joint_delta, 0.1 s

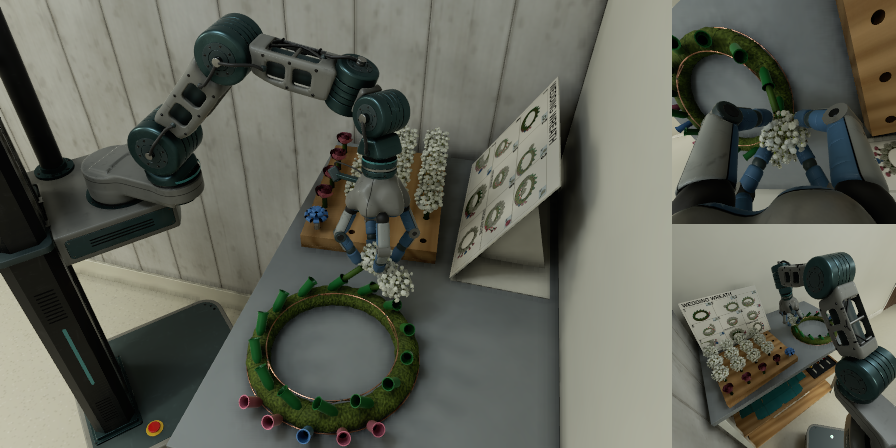R joints 53 -6 33 78 31 63 -51, 398 -532 115, -14 -19 -97, 91 -42 -5, 50, tips 0 -34 156, 32 0 157, 0 35 157, -33 0 156. Torso joints 583. Base. Camera -19 -1117 796, 38 66 -65, 86 -51 -2

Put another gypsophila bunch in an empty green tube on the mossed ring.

R505503482547470474526485t500513495i476500489m500479492r518500493 B500500500
